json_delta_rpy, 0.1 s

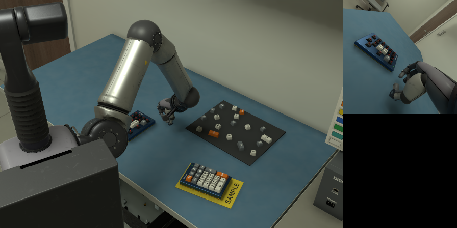R 329 -468 847, 9 1 -100, 99 10 10, 9, tips 15 24 91, 14 55 92, 6 37 62, -9 34 55. Base. Camera -682 65 1787, 68 -38 -62, -48 -88 1

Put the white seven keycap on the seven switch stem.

{"arm": {"position": {"x": -15.5, "y": -19.0, "z": 0.0}, "rotation": {"roll": 0.1, "pitch": 0.6, "yaw": -2.9}}}
